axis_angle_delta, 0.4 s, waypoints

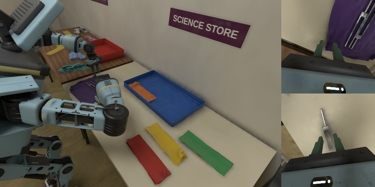R 428 -191 37, 1 1 -100, 100 0 1, 33. L 581 219 52, 3 -14 -99, -98 -20 0, 29. Base. Camera 105 -842 714, 53 58 -62, 75 -66 2

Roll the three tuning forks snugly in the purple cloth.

right position: -0.2 -0.1 -1.9
left position: -0.2 0.9 -3.4; rotation: 0.81 0.15 -0.57 6.3
